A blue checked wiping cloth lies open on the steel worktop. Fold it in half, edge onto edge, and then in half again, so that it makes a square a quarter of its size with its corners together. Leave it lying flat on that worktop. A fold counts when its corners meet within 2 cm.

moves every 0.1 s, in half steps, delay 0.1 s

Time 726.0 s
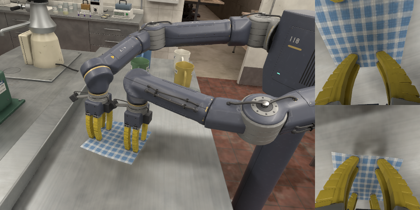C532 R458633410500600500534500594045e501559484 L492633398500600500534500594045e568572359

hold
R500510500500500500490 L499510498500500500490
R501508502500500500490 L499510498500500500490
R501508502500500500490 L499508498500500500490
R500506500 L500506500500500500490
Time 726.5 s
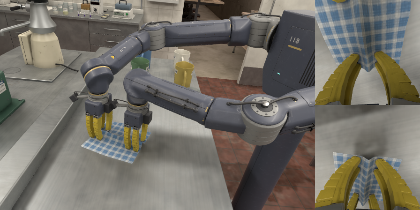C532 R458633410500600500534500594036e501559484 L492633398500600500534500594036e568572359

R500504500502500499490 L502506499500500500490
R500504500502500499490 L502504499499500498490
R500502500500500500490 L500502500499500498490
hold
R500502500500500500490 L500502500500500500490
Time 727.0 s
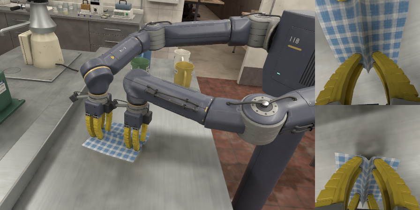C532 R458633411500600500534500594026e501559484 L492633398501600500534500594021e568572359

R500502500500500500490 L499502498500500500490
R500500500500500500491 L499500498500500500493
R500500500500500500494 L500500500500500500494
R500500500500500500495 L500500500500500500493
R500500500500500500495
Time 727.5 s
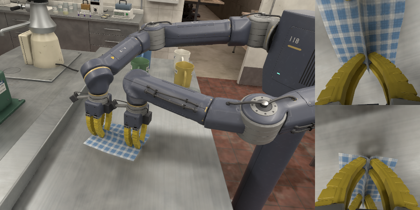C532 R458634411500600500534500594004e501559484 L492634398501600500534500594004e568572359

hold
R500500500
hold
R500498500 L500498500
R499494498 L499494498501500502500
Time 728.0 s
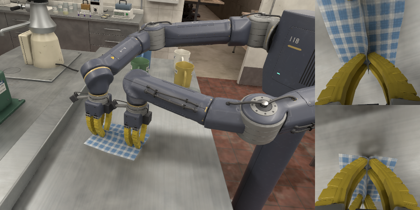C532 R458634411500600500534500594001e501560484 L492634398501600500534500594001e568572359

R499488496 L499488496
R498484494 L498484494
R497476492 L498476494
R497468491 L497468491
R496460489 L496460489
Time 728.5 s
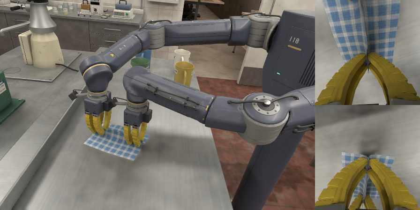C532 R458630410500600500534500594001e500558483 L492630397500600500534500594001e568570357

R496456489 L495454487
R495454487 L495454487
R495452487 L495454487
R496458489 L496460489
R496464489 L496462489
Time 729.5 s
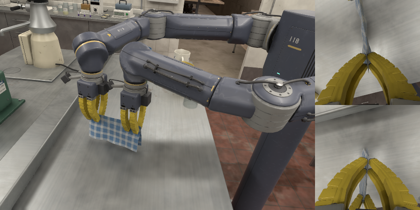C532 R456612405500600500534500594001e500547479 L490612392500600500534500594001e567558353

hold
hold
hold
hold
hold
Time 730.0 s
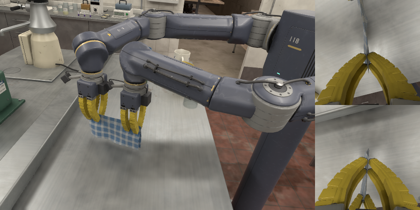C532 R456612405500600500534500594001e500547479 L490612392500600500534500594001e567558353

hold
hold
hold
hold
hold
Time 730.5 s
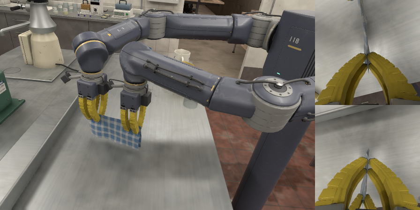C532 R456612405500600500534500594001e500547479 L490612392500600500534500594001e567558353

hold
hold
hold
hold
hold
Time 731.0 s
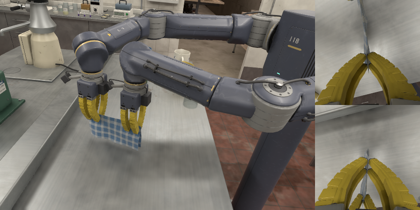C532 R456612405500600500534500594001e500547479 L490612392500600500534500594001e567558353

hold
hold
hold
R502502506499500498500 L501502508
R505504515 L503504516
R509510525497500499500 L509510526
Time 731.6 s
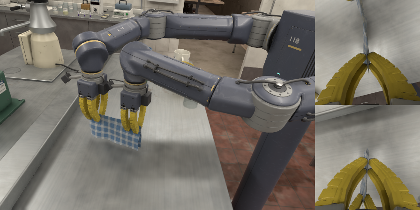C532 R456612405500600500534500594001e500547479 L490612393500600500534500594001e567558354

R511516532496500501500 L511516532498500501500
R514524540494500502500 L514524540494500502500
R516528545494500502500 L516528545492500503500
R517532549492500503500 L517532547492500503500
R517536549491500503500 L517536547491500503500
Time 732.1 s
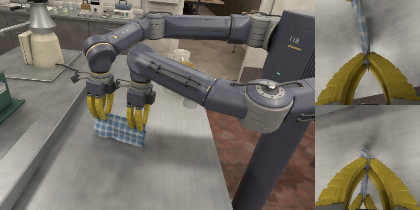C532 R460618415499600496534504594001e500551492 L493618403498600496534504594001e566561357

R515536548488500502500 L517536547489500504500
R515536543488500502500 L516534545489500504500
R514534540487500505500 L517532541489500504500
R514532540487500505500 L515532537489500504500
R513526536487500505500 L512526534489500504500
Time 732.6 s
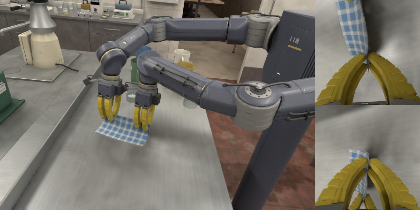C532 R464627427495599486534515593001e504558510 L498627414495599486533515593001e566566365

R511522530489500504500 L511522530486500503500
R507516521489500504500 L508516523489500504500
R505512515491500503516 L505510515491500503516
R503504508492500503500 L502504506494500502500
hold
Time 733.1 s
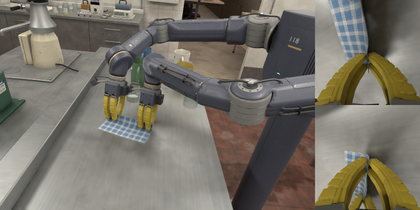C532 R466632433492597476533525591001e509563523 L500631421492597476533525591001e565568373

L500500500
L500500500500500500500
hold
R501500502500500500532 L500500500500500500532
R502500506 L501500504
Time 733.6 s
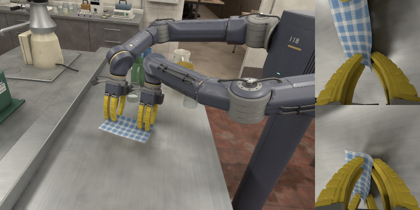C532 R466631433491596475533526591022e509563524 L500631421491597476532526591022e565568374

R504498511502500499500 L504498511
R507496519508500497500 L507496521506500498500
R509496526515500495500 L509496526513500495500
R510494528521500493500 L512494528521500493500
R510494528524500489500 L513496530525500491500
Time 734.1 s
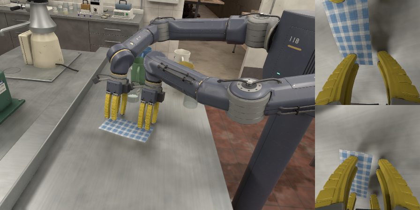C532 R468631438494598482533519592051e509561525 L501631425494598482533519592051e565568374

R509500526526500489500 L509500526526500491500
R508506523525500491500 L506506523525500491500
R507510514515500495500 L505512513515500495500
R503512508 L503514509
R501516504 L501514504
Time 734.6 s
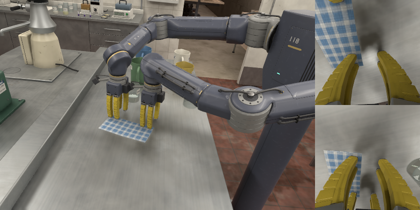C532 R470632443501600499534500594051e507557520 L503632431500600500534500594051e567574372

R500512500 L501510502
R500506500 L500506500
R501504502 L501502497
R502498499 L511482488500504500500
R502488495502494499500 L522456471502510499500
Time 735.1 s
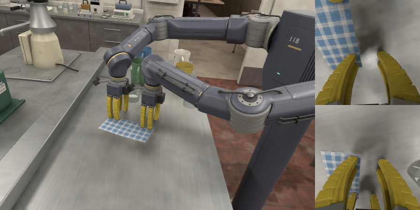C532 R470633443500600499534501594051e507558520 L504633431500600500534500594050e567575373

R509476484500464500500 L541428435502516499500e506470404
R515466471500432500500 L558414399500522500500e517460369
R523470458500410500500 L570414375499526498500e531452349
R528480448500400500500 L576420367499526498500e543448351
R531492443500398500500 L577428363499526496500
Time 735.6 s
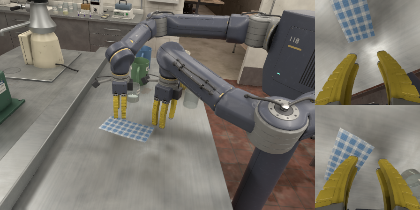C532 R474627436501600500483501599051e505554517 L517614409499600500550501587051e570566346

R531500443500398500500 L576434361501526496500
R528512448500400500500 L577442365501526496500
R524518455500406500500 L572450373499524498500
R515520471500426500500 L555462402499518498500
R508516487500448500500 L535476437499510498500
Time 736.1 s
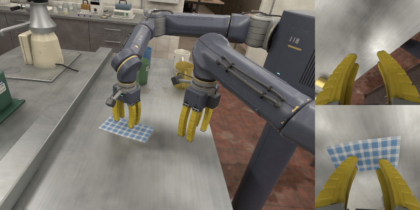C532 R481629423500600500413500550051e502550505 L536598375499600500568501574051e588554311

R501510497500472500500 L517488471499506496500
hold
L502500499499500498500
hold
R500500500
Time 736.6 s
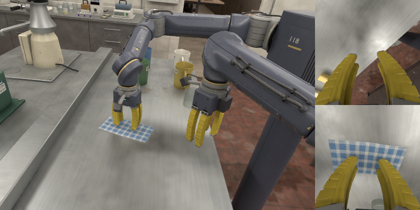C532 R481630422500600501406500534051e502550503 L540596369500600500570500571051e594551304

R500500500500500500536
hold
hold
L499500498
hold
hold
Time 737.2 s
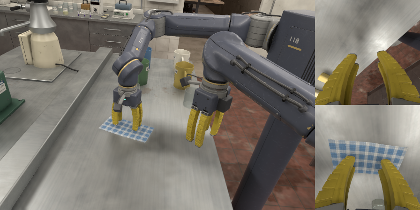C532 R481630422500600501406500534069e502550503 L540596369500600500570500571051e594551304

hold
hold
R500502500
R499504496
R498508494
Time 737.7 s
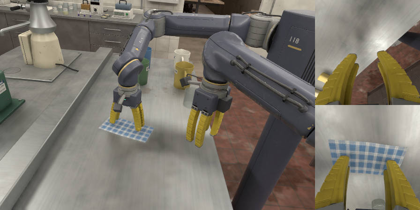C532 R481631422500600501406500534087e502550503 L540596369500600500570500571051e594551304

R497510492497500499500
R499510496
R500510500
R500512500
R500512500
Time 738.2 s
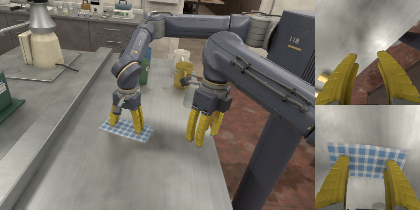C532 R481633421501600499406501534087e502552502 L540596369500600500570500571051e594551304

R500500500
hold
hold
hold
hold
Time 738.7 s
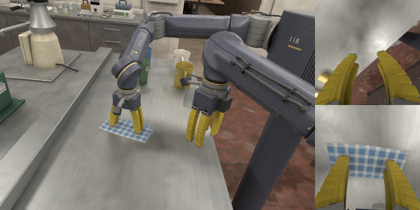C532 R481633421500600499406500534087e502552502 L540596369500600500570500571051e594551304

hold
R501504502500500500465
R501506502500500500490
R501506502502500499490
R500508500502500499490
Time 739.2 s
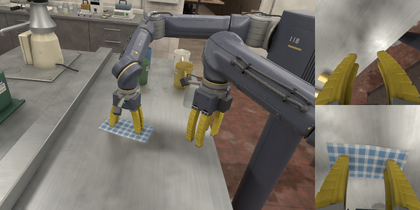C532 R481633421500600499406500534088e502552502 L540596369500600500570500571051e594551304

hold
R501510502500500500490
R501512502500500500490
R501512502502500499490
R501514502502500499490
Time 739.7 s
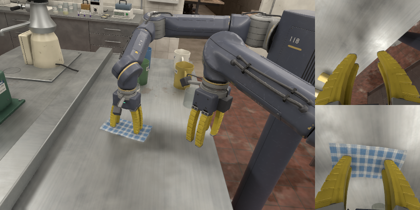C532 R481633421500600499406500533074e502552502 L540596369500600500570500571051e594551304

R501512502502500499490
R501506504500500500490
R501498502500500500518
R501494502
R500492500
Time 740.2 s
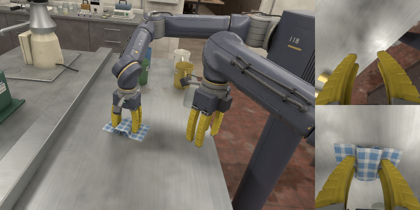C532 R481633421500600500406500533062e502552502 L540596369500600500570500571051e594551304

hold
hold
hold
R500500500500500500488
hold
hold
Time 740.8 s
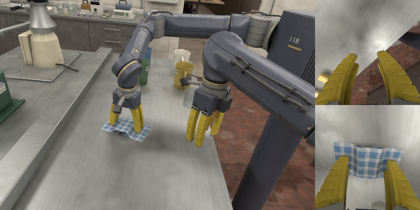C532 R481632421500600500406500533088e502551502 L540596369500600500570500571051e594551304

hold
hold
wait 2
R498504501
R498510501502500499500
R498512501
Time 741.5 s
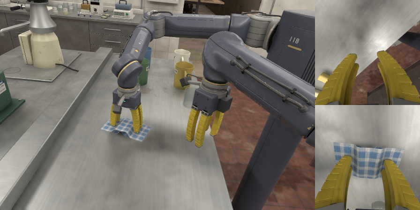C532 R481632421500600500406500534077e502551502 L540596369500600500570500571051e594551304

R500512500
R500500500
hold
hold
hold
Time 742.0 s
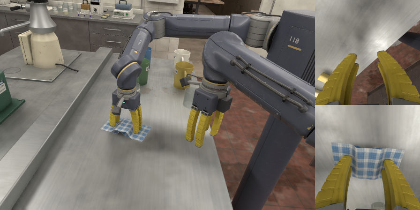C532 R481633421500600500406500534077e501552502 L540596369500600500570500571051e594551304

hold
hold
R501504502
R500506500500500500490
R500506500500500500490
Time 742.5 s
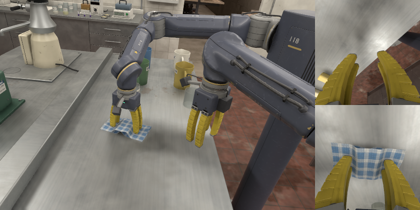C532 R481633421500600500406500533077e501552502 L540596369500600500570500571051e594551304

R501504502500500500490
hold
R500506500500500500490
R500508500502500499490
R500510500502500499490
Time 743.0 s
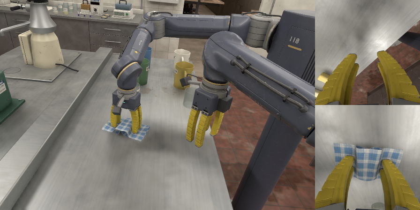C532 R481633421500600500406500533068e502552502 L540596369500600500570500571051e594551304

R501510502500500500490
hold
R499512503502502499490
R501512502502502499490
R501512502502500499490
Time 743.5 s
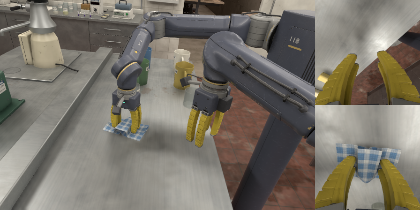C532 R480633421500600500406500534059e501552502 L540596369500600500570500571051e594551304

R501512502500500500490
R501512502500500500490
R501512502502500499490
R501512502502500499490
R501510502502500499490
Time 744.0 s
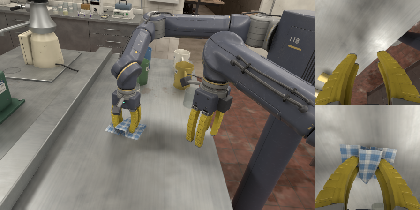C532 R480633421500600500406500534043e501552502 L540596369500600500570500571051e594551304

R501510502500500500490
R501510502500500500490
R501510502500500500490
R501510502502500499490
R501508502501500497490
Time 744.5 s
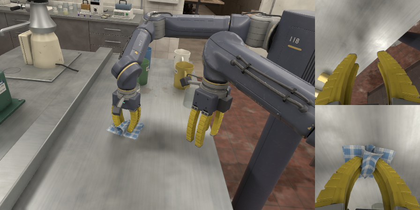C532 R481633421500600500406500534025e502552502 L540596369500600500570500571051e594551304

R501508502501500497490
R501508502500500500490
hold
R501506502500500500497
hold
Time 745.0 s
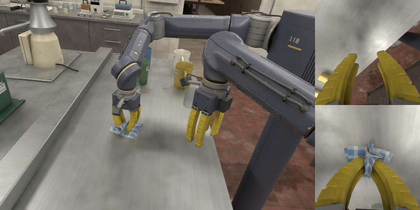C532 R481634421500600500406500534009e502552502 L540596369500600500570500571051e594551304

hold
R501504502502500499497
hold
R500502500500500500500
R500500500
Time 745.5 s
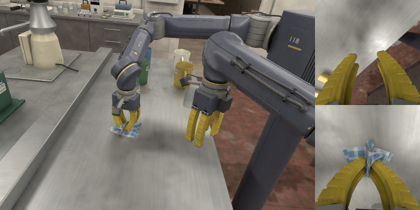C532 R481634421500600500406500534003e501552502 L540596369500600500570500571051e594551304

hold
R500498500
hold
hold
hold
